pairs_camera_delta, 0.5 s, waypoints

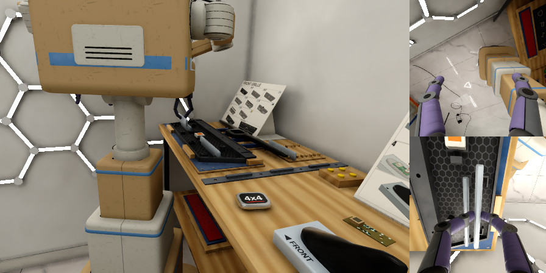R -113 -102 1212, -7 96 29, -94 3 -34, 6, tips 0 -12 145, 0 10 146. L -492 -154 1051, -4 96 27, 100 5 -5, 126, tips 0 75 146, 0 -74 147. Base. Camera 328, 3 -96 -27

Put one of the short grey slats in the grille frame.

R: position x=-24 y=+15 z=+19 rotation rx=+1.4 ry=-0.1 rz=+1.1 grip=-6 thumb thumb_x=+0 thumb_y=+19 thumb_z=-10 index index_x=+0 index_y=-28 index_z=-17 | L: position x=+0 y=+0 z=+0 rotation rx=+0.0 ry=+0.0 rz=-0.1 | base forward=+0 left=+0 turn_left=+0.0
